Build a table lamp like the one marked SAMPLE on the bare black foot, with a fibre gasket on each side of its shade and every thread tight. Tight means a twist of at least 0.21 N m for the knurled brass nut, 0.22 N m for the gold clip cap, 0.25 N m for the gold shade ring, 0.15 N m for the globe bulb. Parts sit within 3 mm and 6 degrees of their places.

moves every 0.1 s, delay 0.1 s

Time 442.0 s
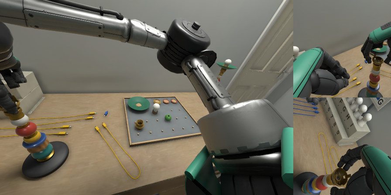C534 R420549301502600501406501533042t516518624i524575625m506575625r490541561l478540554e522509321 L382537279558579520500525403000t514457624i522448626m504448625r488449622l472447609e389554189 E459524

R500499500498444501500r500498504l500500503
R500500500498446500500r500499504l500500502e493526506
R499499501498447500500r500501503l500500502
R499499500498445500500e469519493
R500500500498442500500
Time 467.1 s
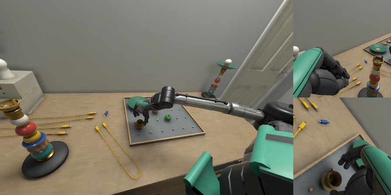C534 R505597346500600500438500579053t515512624i524581626m506581625r490540566l479539560e602539302 L382536279558579520500525403000t514457624i522448626m504448625r488449622l472447609e389554189 E459524

R500499500
hold
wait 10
R500501500
R500509501
R501517502
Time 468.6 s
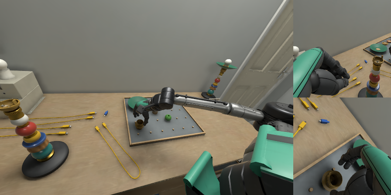C534 R506599346500600500439500579053t515512624i524581626m506581625r490540566l479539560e602539302 L382536279558579520500525403000t514457624i522448626m504448625r488449622l472447609e389554190 E459524

R501518502
R501515501
R500508500
hold
hold
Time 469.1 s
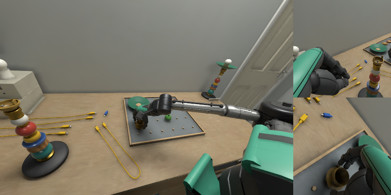C534 R506606347500600500439500579053t515512624i524581626m506581625r490540566l479539560e601539303 L382536279558579520500525403000t514457624i522448626m504448625r488449622l472447609e389554190 E459524

Ri500499500
Rt500505500i500495500m500495500
hold
Rt500505500i500495500m500495500
Rt500504500i500495500m500495500
Rt500504500i500494500m500495500
Rt500504500i500494500m500495500
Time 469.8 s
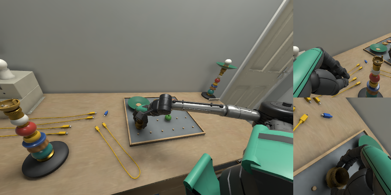C534 R506606347500600500438500579040t515519624i524574626m506573625r490540566l479539560e601539303 L382536279558579520500525403000t514457624i522448626m504448625r488449622l472447609e389554190 E459524

Rt500504500i500494500m500495500
Rt500504500i500494500m500495500
Rt500501500i500498500m500499500
Rt501515497i499493498m500494498r500500498l500500499
Rt503529492i498487496m499489495r500500497l500500497
Rt504537487i497483494m499484493
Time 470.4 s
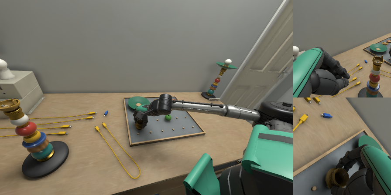C534 R506605347500600500439500579033t515520625i524568626m506569625r490540566l479539559e601539303 L382536279558579520500525403000t514457624i522448626m504448625r488449622l472447609e389554190 E459524

Rt504535487r500500497l501500497
Rt504536487i497481494m500483494r500500497
Rl501501498
Rt503535487m500483493r500500497l500501498
hold
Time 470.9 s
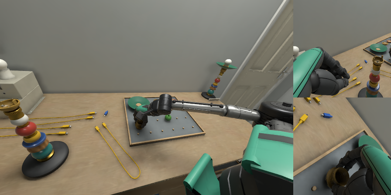C534 R506606347500600500439500579030t515523624i524568626m507568625r490540561l479540555e601539303 L382536279558579520500525403000t514457624i522448626m504448625r488449622l472447609e389554190 E459524

Ri498480494r500501497l500500498
hold
Rr500501498l500501498
hold
hold
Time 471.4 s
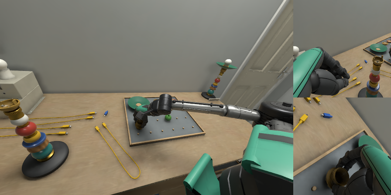C534 R506606347500600500438500579030t514523624i525568626m507568625r490541558l478541552e601539303 L382536279558579520500525403000t514457624i522448626m504448625r488449622l472447609e389554190 E459524

R500492500t504535487r500501499l500501499
R500480499
R499466499
R498455498r500501499
R497449497500499499500
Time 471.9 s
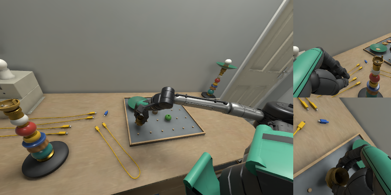C534 R505595346500600500439499579030t514523624i525568626m507568625r490542556l478542551e602539302 L382536279558579520500525403000t514457624i522448626m504448625r488449622l472447609e389554190 E459524

R497448497
R496447497
R496447498
R496447498499499500500
R496447497t505535487r499501500
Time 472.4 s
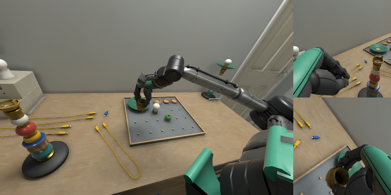C534 R503567345500600500438500579030t514523624i525568626m507568625r490542556l478542551e600536304 L382536279558579520500525403000t514457624i522448626m504448625r488449622l472447609e389554190 E459524

R495448496500499500500
R492449495
R486451492500498499500e478478517
R478455488500496499500e475472516
R469464483500495500500
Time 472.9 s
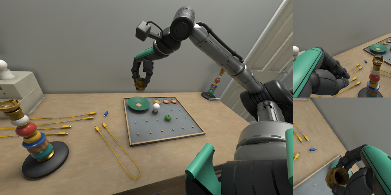C534 R496538342500600500435500576030t515523624i525568626m507568625r489543556l478542551e589526314 L382537280558579520500525403000t514457624i522448626m504448625r488449622l472447609e389554190 E459524

R462476479500495500500
R457486477500494500500
R455494476500493500500
R454499475500493500500e464479510
R454500474500493501500e464480507
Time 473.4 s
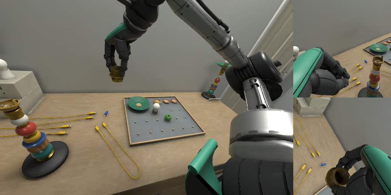C534 R476531331501600500427501569030t515523624i525568626m507568625r489543556l478542551e575515320 L382536279558579520500525403000t514457624i522448626m504448625r488449622l472447609e389554190 E459524

R454500474500493501500e463481505
R455500475500493501500
R454499475500493501500
R454500475500493501500
R454501475500493500500e457488497
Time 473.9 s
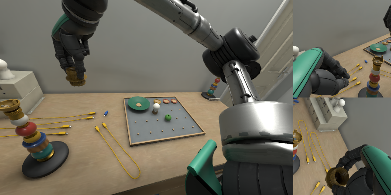C534 R451531317501600500419500559030t515523624i525568626m507568625r489543556l478542551e553505323 L382537279558579520500525403000t514457624i522448626m504448625r488449622l472447609e389554190 E459524

R455502475500493500500e458489494
R455503475500494501500e458492492
R455506475500494501500e458497491
R461509479500494501500e464500492
R470512484500495501500t505536486i496480493e473503494
